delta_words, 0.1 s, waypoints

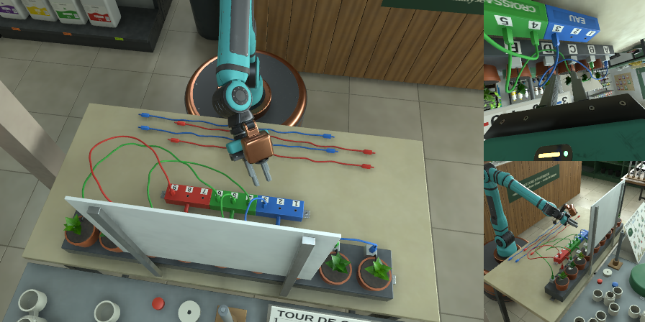R 36 878 431, 34 55 -76, 91 0 41, 25. Camera 1023, -2 87 48, 100 2 0

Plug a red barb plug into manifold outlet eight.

R left 7 up 49 away 71 tipaway 14 ccw 10 tipleft 8
